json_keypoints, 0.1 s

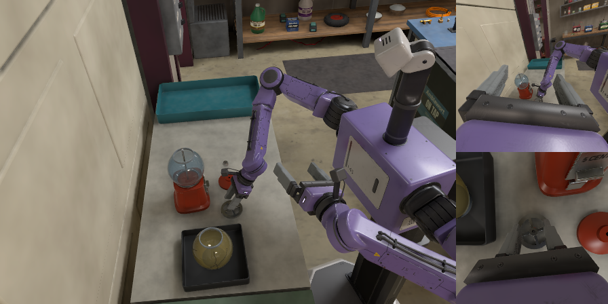R 490 -283 55, 50 -5 -87, -9 -100 0, 46. L 413 78 559, 7 -99 -7, -92 -4 -38, 94. Base. Camera 735 632 1222, -19 -70 -69, -95 32 -6
{"right": {"points": [429.9, -277.7, 158.7, 492.7, -250.6, 54.8, 486.8, -316.0, 54.9]}, "left": {"points": [403.9, 197.1, 566.9, 359.9, 75.5, 536.8, 465.2, 80.1, 580.2]}, "base": [0.0, 0.0, 0.000]}

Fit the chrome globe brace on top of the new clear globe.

{"right": {"points": [430.4, -278.6, 152.1, 493.3, -251.5, 48.2, 487.3, -316.9, 48.3]}}
